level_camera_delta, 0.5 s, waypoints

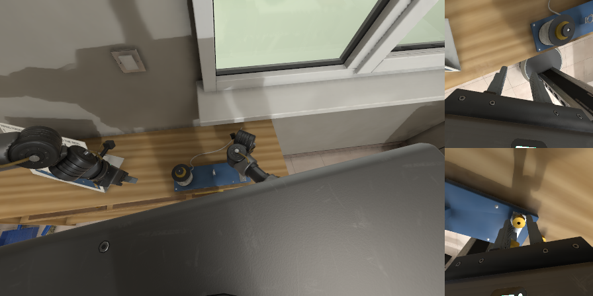R 92 802 316, 1 100 -5, 74 3 68, 29. L -357 619 180, 18 98 9, 90 -12 -42, 46. Base. Camera 849, 0 90 44, 100 0 0

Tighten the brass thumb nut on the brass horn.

R500486499499439503500 L500500500 B500500500
